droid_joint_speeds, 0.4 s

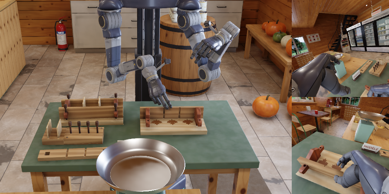R joints -34 12 -3 104 -4 -71 47, 438 80 97, 0 47 -88, 100 -2 -1, 30, tips 15 24 125, 24 70 126, 6 69 125, -10 41 60, -22 40 55. L joints 35 39 -7 108 72 -94 -5, 485 187 346, 21 -62 -76, -79 35 -50, 54, tips 15 0 125, 15 -94 125, 6 -43 74, -10 -40 66, -22 -39 59. Torso joints 663. Base. Camera 2015 -79 895, -90 3 -43, 3 100 0

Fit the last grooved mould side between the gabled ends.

[0.02, 0.16, 0.01, 0.16, 0.03, -0.32, -0.04, 0.68, 0.000, 0.000, 0.000, 0.000, 0.001, -0.002, 0.000, 0.000, 0.000, 0.000, -0.003, 0.011, 0.000, -0.002, 0.008, 0.00, 0.00, 0.00, 0.00, 0.00, 0.00, 0.00, 0.44, 0.000, 0.000, 0.000, 0.000, 0.000, 0.000, 0.000, 0.000, 0.000, 0.000, 0.000, 0.000, 0.000, 0.000, 0.000, 0.000, 0.000, 0.000, 0.000]
